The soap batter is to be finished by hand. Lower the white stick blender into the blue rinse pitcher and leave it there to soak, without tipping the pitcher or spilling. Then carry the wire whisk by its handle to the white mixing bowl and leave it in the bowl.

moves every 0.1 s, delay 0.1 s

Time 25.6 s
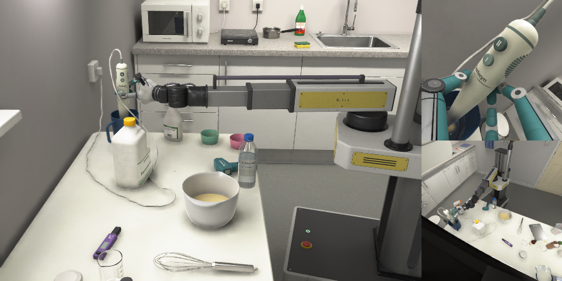C524 R419627638416505553553490584030t500452646i500507645m489506642e497624607

Re500501500
hold
hold
hold
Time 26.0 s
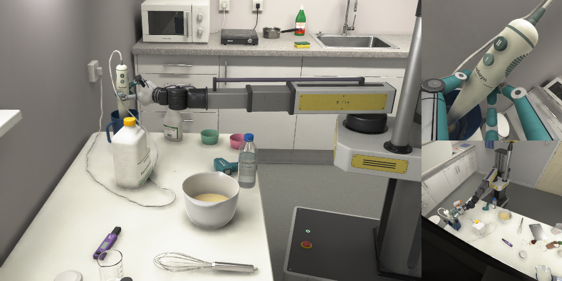C524 R419628638416505553553490584030t500452646i500508645m489506642e497625607

hold
hold
hold
hold
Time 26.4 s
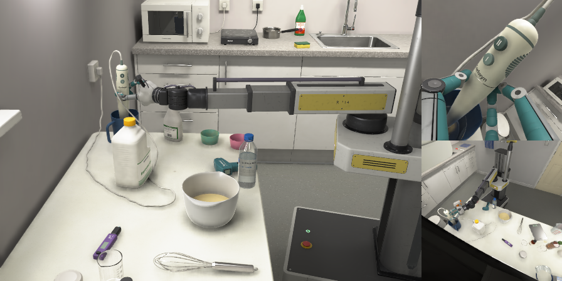C524 R419628638416505553553490584030t500452646i500508645m489506642e497625607

hold
hold
hold
hold
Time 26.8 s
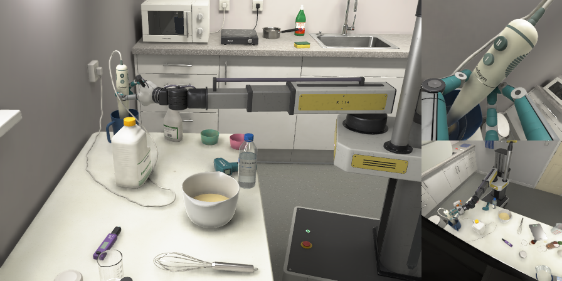C524 R419628638416505553553490584030t500452646i500508645m489506641e497625607

hold
hold
hold
hold
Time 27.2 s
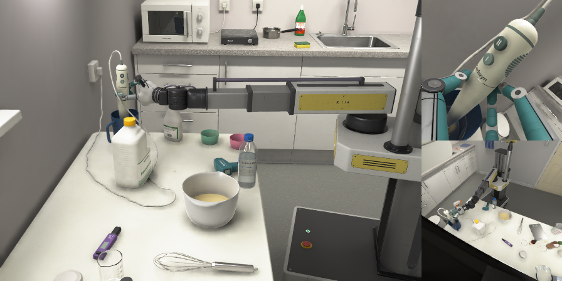C524 R419628638416505553553490584030t500452646i500508645m489506641e497625607

hold
hold
hold
hold
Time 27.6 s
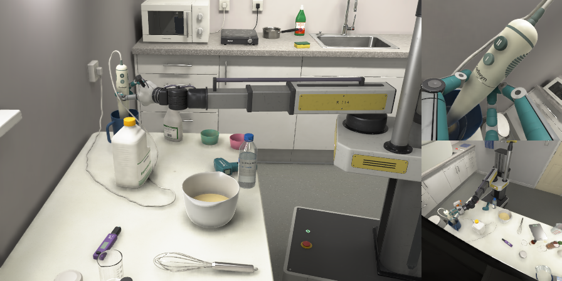C524 R419628638416505553553490584030t500452646i500508645m489506641e497625607

hold
hold
hold
hold
